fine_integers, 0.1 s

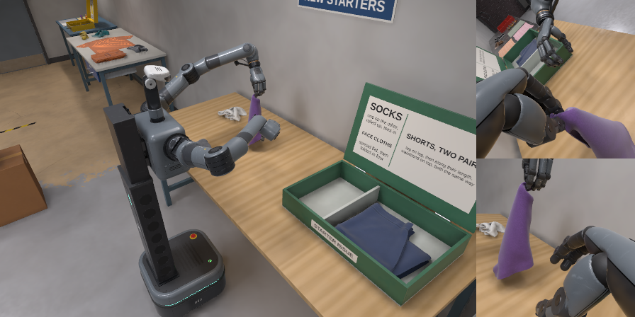R 513 -197 241, 5 54 -84, 83 45 34, 56, tips 17 11 124, 27 83 125, 6 84 124, -16 84 121. L 626 44 346, 1 1 -100, 20 98 2, 0, tips 18 -44 122, 25 -59 126, 6 -55 124, -13 -50 121. Base. Camera -310 -1376 1076, 40 72 -56, 85 -52 -6
51274,-19741,24073,-13425,-24816,-7580,5638,1708,1071,12378,2685,8306,12468,560,8413,12446,-1594,8440,12127,62619,4363,34631,3172,31184,247,0,1801,-4385,12170,2455,-5898,12565,560,-5524,12429,-1285,-5021,12122,0,0,0

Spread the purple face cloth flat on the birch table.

52379,-20973,23990,-13592,-25377,-6496,5058,1708,1171,12378,2685,8206,12468,560,8313,12446,-1599,8300,12127,61154,4066,31613,3190,31175,178,0,2253,-7808,10091,2250,-3134,11232,560,-4431,11870,-1293,-5014,12123,-1,-1,-1
